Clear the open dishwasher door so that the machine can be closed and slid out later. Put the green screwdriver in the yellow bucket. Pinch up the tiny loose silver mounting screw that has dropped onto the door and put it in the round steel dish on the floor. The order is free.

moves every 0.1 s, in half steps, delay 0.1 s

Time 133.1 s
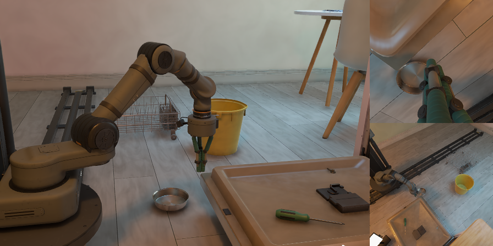C518 R513648571500600499516499401002e477542538

R440566553502516500500
R443572549500516500500
R445572547500516500500
R450568544500514500500
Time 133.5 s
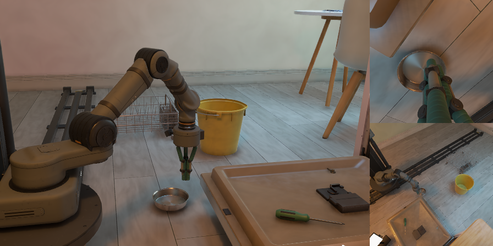C518 R500663582500600499504499400002e474549551

R457562539502512498500
R462554534502510498500
R467544527500508500500
R476534522500506500500
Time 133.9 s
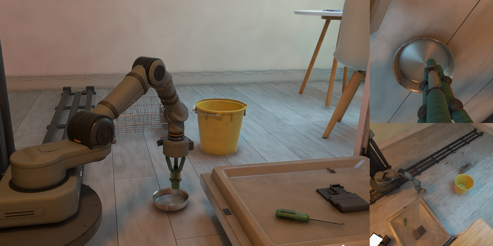C518 R491675590500600499496499400002e470557560

R483526517502504500500
R490514510502502500500
hold
hold
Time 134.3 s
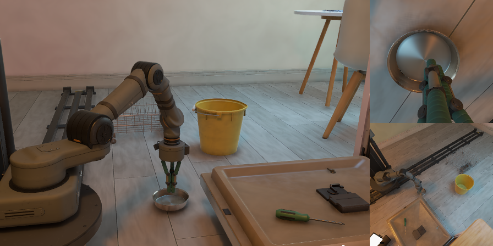C518 R489679592500600500494500400002e469560562

hold
R498508512
R494516523
R494530525
R496542522
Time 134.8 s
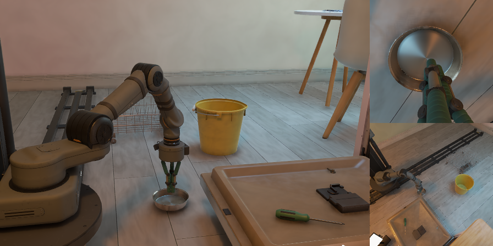C518 R488681595500600499494499400002e469564565

R498546512
R501540504
R502530500
R500520500
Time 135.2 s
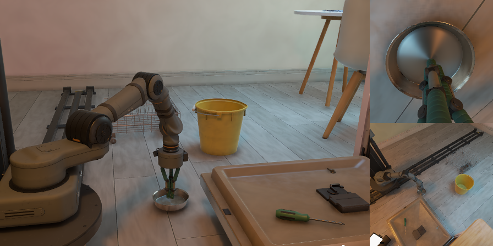C518 R488691598500600499494499400002e469571568

R500508500
hold
R500500500
hold
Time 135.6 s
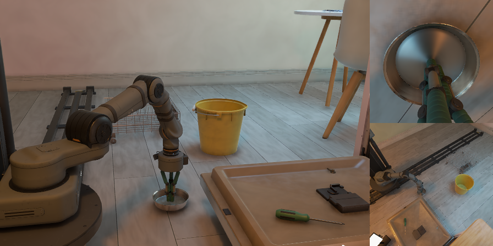C518 R488692598500600500494500400002e469572568

R500500500500500500510
hold
hold
hold
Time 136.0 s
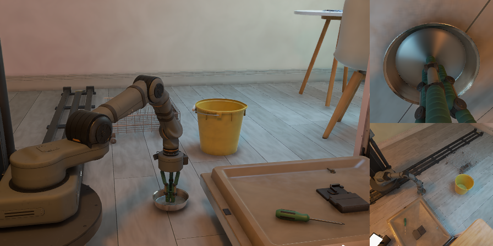C518 R488692598500600500494500400016e469572568

hold
hold
R500484500
R500464500
R505444497
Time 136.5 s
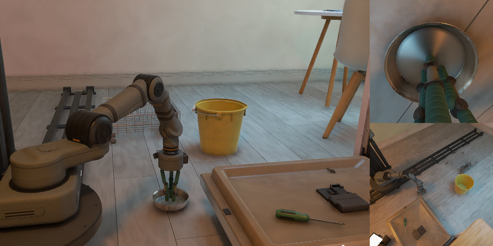C518 R488689598500600500494500400016e469569567

R510430491
R524418476500502498500
R539414462501504496500
R549416452503506496500
